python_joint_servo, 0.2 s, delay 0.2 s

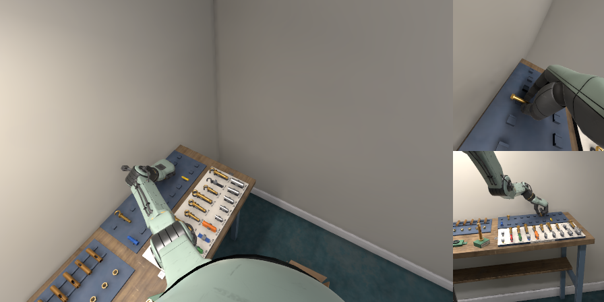R joints -51 33 48 -38 -61 84, 595 481 29, 10 18 -98, 96 -29 5, 0, tips 20 42 148, 22 68 150, 8 53 89, -13 49 80. Torso joints 783. Base. Camera 105 21 910, 63 18 -76, 27 -96 0
arm.servo_j([-0.893, 0.581, 0.845, -0.660, -1.057, 1.473])
arm.gripper.move(0.000)
arm.move_thumb(0.020, 0.042, 0.148)
arm.move_index(0.022, 0.068, 0.150)
arm.move_middle(0.008, 0.053, 0.089)
arm.move_ring(-0.013, 0.049, 0.080)
torso.move(0.783)
base.move(0.000, 0.000, 0.000)

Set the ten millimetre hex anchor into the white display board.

arm.servo_j([-0.895, 0.575, 0.862, -0.656, -1.066, 1.467])
arm.move_thumb(0.021, 0.053, 0.145)
arm.move_index(0.024, 0.056, 0.146)
arm.move_middle(0.008, 0.053, 0.085)
arm.move_ring(-0.013, 0.049, 0.076)
